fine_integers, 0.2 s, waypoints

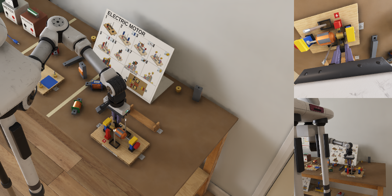R 545 -215 892, 1 0 -100, 0 100 0, 13. Base. Camera -203 -895 2277, 52 37 -77, 63 -78 5
54479,-21491,89159,-38,31335,19,1290,0,0,0

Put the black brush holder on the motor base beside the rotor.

54453,-21630,88859,-58,31337,14,0,0,-8,0
